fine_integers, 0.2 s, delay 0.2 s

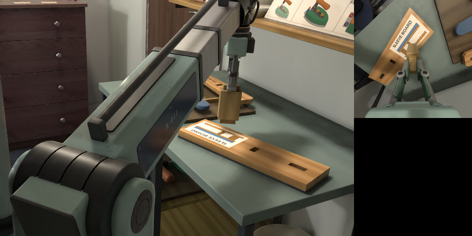R 579 416 169, 0 1 -100, 51 86 1, 15. Base. Camera -71 -475 506, 44 81 -38, 89 -46 5
57855,41641,16932,8257,30300,178,1518,0,0,0

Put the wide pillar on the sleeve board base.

59834,29805,16856,13435,28302,106,719,0,0,0
